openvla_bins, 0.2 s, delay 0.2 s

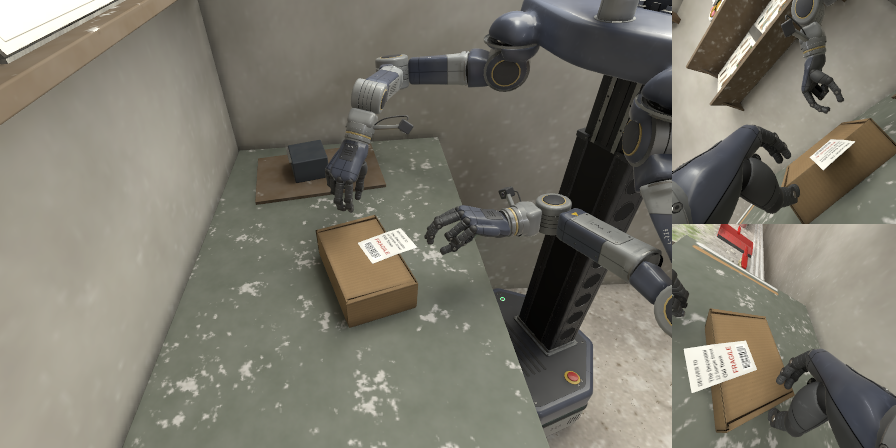R 38 -53 953, 5 76 65, -50 58 -64, 34, tips 15 20 125, 23 68 125, 6 70 126, -10 40 66, -21 39 59. L 219 40 871, -71 62 35, 70 51 50, 37, tips 15 -20 124, 24 -71 125, 6 -73 125, -10 -40 66, -21 -39 60. Base. Camera 1575, -9 -76 -64

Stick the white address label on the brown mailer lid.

122 140 125 126 105 109 66 128 130 128 128 128 128 128 126 128 127 128 128 128 128 128 124 121 152 128 109 125 44 128 123 126 128 132 127 128 130 127 128 128 127 128 128 128 128 128 128
